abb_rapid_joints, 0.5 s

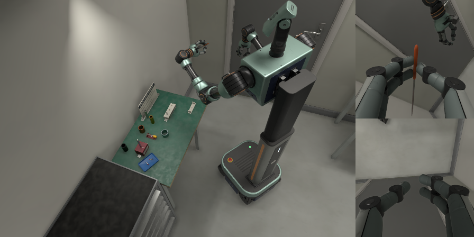R joints 23 5 94 5 -111 -35, 546 -265 221, 10 0 -99, 81 57 9, 14, tips 0 -16 146, 12 15 147, -12 15 147. L joints 32 4 85 77 -85 -17, 615 41 427, 22 -95 -21, -71 0 -71, 0, tips 0 10 145, 12 -8 146, -12 -8 146. Torso joints 868. Base. Camera -543 830 1533, 54 -22 -81, -52 -85 -12
T_ROB_R: MoveAbsJ [23.4,4.9,94.1,5.1,-111.3,-34.6], vmax, fine, tool0;
T_ROB_R: g_MoveTo 13.6;
T_ROB_R: Set_thumb [0.0,-15.9,145.8];
T_ROB_R: Set_index [11.5,14.8,146.7];
T_ROB_R: Set_middle [-11.5,14.8,146.7];
T_ROB_L: MoveAbsJ [32.1,3.9,85.0,76.9,-84.6,-17.5], vmax, fine, tool0;
T_ROB_L: g_MoveTo 0.2;
T_ROB_L: Set_thumb [0.0,9.5,145.4];
T_ROB_L: Set_index [11.5,-7.8,146.3];
T_ROB_L: Set_middle [-11.5,-7.9,146.3];
Set_torso [868.1];
Set_base [0.0,0.0,0.0];

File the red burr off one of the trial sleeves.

T_ROB_R: MoveAbsJ [23.5,4.4,94.1,4.4,-111.4,-34.8], vmax, fine, tool0;
T_ROB_R: g_MoveTo 13.8;
T_ROB_R: Set_thumb [0.0,-15.8,145.9];
T_ROB_R: Set_index [11.5,15.1,147.0];
T_ROB_R: Set_middle [-11.5,15.1,147.0];
T_ROB_L: MoveAbsJ [32.0,4.3,84.8,77.4,-84.5,-17.6], vmax, fine, tool0;
T_ROB_L: g_MoveTo 0.5;
T_ROB_L: Set_thumb [0.0,-5.0,138.5];
T_ROB_L: Set_index [11.5,2.8,141.7];
T_ROB_L: Set_middle [-11.5,2.8,141.6];
Set_base [4.0,29.9,4.7];
